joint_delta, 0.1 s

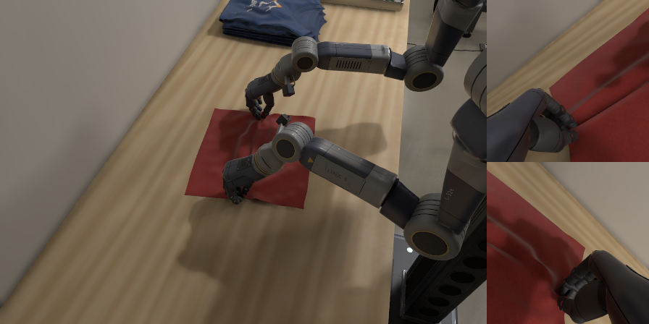R joints 28 12 -42 84 3 -56 8, 517 -140 15, 0 0 -100, 99 13 0, 0, tips 15 34 124, 20 49 125, 4 47 125, -13 47 122, -28 49 109. L joints 26 4 -43 91 -14 -61 29, 479 137 16, 0 0 -100, -99 -13 0, 0, tips 15 -39 125, 22 -53 126, 4 -51 126, -13 -47 122, -28 -49 109. Torso joints 681. Base. Camera 280 662 778, 22 -61 -76, -95 -31 -3

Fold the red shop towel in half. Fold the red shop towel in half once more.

R501499503519501480497500t501510497i500496498m500498499r500500500l500500500 L498504501514505480495501t501486495i499510496m500503499r500499500l500500500 B500500500
